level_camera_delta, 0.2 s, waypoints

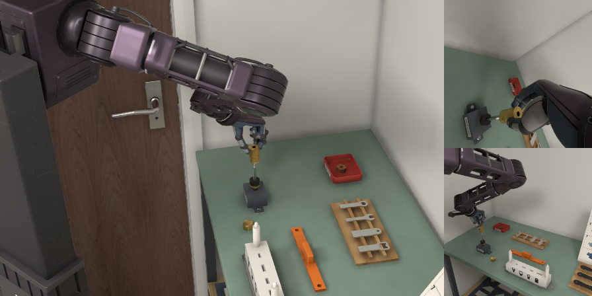R 34 1020 1476, 19 97 -16, 79 -5 62, 18, tips 12 22 104, 20 51 104, 5 54 105, -8 36 47, -18 35 42. Base. Camera 2041, -2 57 82, 100 4 0

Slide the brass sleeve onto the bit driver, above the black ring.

R499502501499500503485t500513496i499498499m500490496r500499500l500500500 B500500500
